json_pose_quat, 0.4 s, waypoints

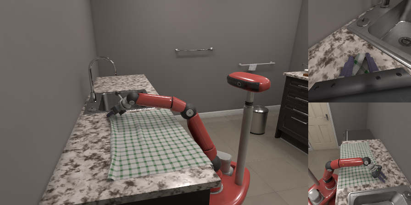R 315 -614 927, 13 -81 -58, -99 -16 1, 36. Camera 1134 317 1415, -77 -54 -33, -57 82 -3
{"arm": {"position": [0.315, -0.614, 0.927], "rotation": [0.301, 0.680, -0.572, 0.346], "gripper": 0.036}}

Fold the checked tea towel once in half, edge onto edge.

{"arm": {"position": [0.315, -0.615, 0.925], "rotation": [0.290, 0.694, -0.559, 0.350]}}
